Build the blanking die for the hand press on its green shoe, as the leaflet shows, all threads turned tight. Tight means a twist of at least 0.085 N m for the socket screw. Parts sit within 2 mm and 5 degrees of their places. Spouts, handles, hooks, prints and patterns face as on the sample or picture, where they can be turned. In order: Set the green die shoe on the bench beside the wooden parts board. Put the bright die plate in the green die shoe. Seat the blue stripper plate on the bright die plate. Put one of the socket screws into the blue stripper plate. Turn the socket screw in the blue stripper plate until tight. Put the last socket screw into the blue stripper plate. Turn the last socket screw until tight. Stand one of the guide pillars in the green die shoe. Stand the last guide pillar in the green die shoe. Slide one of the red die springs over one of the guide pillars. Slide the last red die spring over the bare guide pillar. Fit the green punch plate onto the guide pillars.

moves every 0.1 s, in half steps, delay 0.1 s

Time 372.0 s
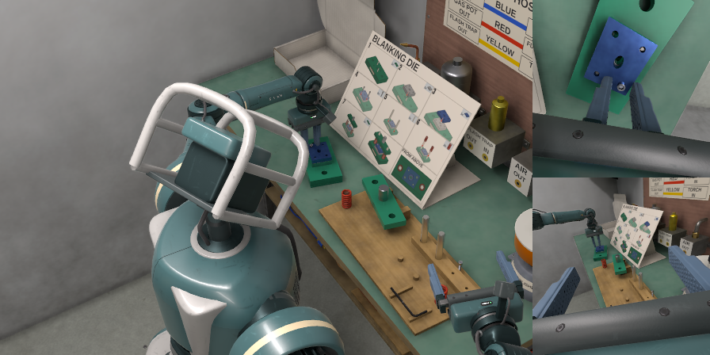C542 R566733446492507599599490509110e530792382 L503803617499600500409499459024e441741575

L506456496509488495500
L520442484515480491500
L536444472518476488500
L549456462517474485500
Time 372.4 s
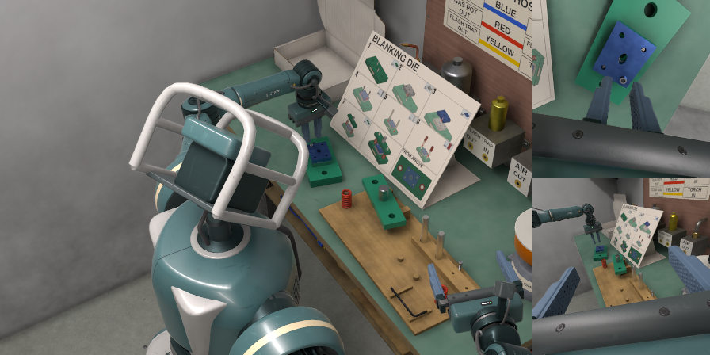C542 R566733446492507599599490509110e530792382 L505794615503600507413506451024e438738575

L556468454516474483500
L563480448513472479500
L566488445511472479500
L565494443507472477500
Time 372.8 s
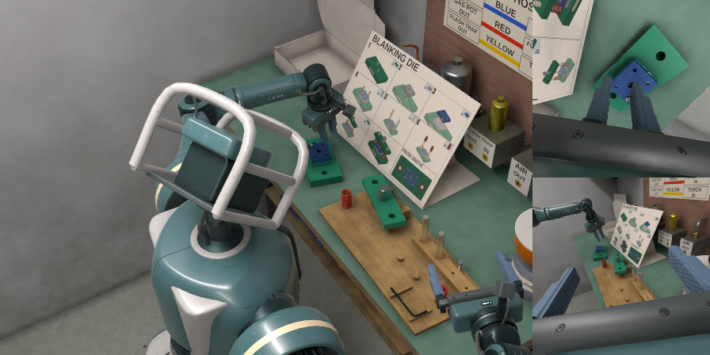C542 R566733446492507599599490509110e530792382 L517787605513597521426524437024e437737575

L566496441504472476500
L569498438499472476500
L570500436495472476500
L570502432492472477500
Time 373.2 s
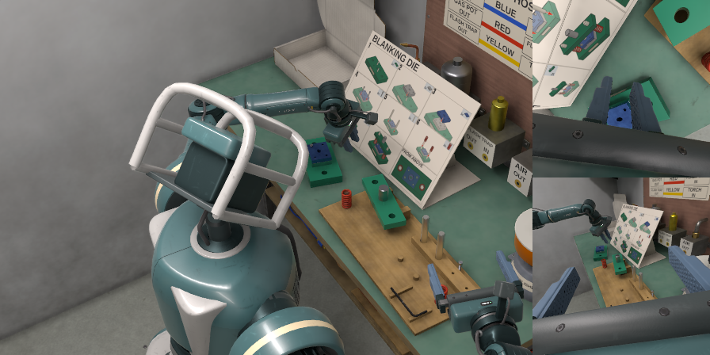C542 R566733446492507599599490509110e530792382 L532786592525593528447537424024e443741575

L568502431489472480500
L567500428484472482500
L566500426481472483500
L564502425482472486500
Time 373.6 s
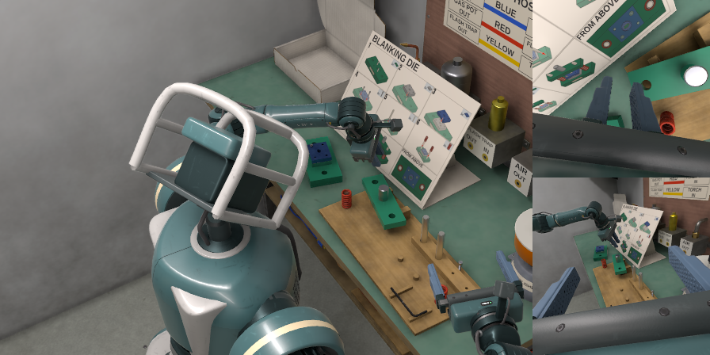C542 R566733446492507599599490509110e530792382 L547786576533590526470537412024e455746573

L567502424481472488500e568516479
L564500425479472489500
L563500422479472489500
L559502421479472493500
